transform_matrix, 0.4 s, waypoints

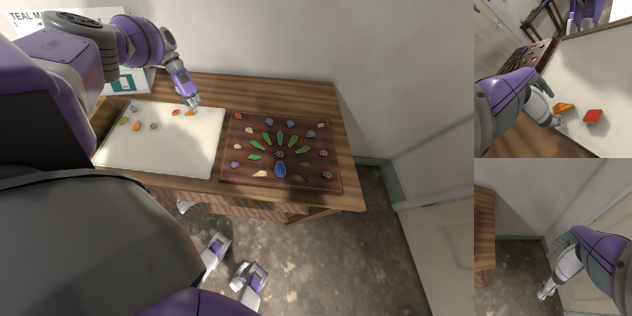R 401 -359 342, 1 0 -100, 99 -17 1, 96, tips 15 -12 123, 21 106 124, 4 106 125, -13 107 122. L 413 489 42, 0 0 -100, 21 98 0, 28, tips 14 -17 124, 15 -76 126, 7 -43 74, -10 -40 66. Base. Head 37 62. Camera 137 39 517, 38 29 -88, 61 -79 0
right matrix: 0.172 0.985 0.006 0.401 0.985 -0.172 0.000 -0.359 0.001 0.005 -1.000 0.342; gripper: 0.096; thumb: 0.015 -0.012 0.123; index: 0.021 0.106 0.124; middle: 0.004 0.106 0.125; ring: -0.013 0.107 0.122
left matrix: -0.978 0.208 0.002 0.413 0.208 0.978 -0.004 0.489 -0.003 -0.004 -1.000 0.042; gripper: 0.028; thumb: 0.014 -0.017 0.124; index: 0.015 -0.076 0.126; middle: 0.007 -0.043 0.074; ring: -0.010 -0.040 0.066
base: 0.000 0.000 0.000
head: 0.652 1.078

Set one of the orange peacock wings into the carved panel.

right matrix: 0.172 0.985 0.005 0.401 0.985 -0.172 0.000 -0.359 0.001 0.005 -1.000 0.342
left matrix: -0.978 0.209 0.001 0.413 0.209 0.978 -0.001 0.489 -0.001 -0.001 -1.000 0.036; gripper: 0.020; thumb: 0.015 -0.022 0.124; index: 0.015 -0.069 0.126; ring: -0.010 -0.041 0.066
head: 0.650 1.077
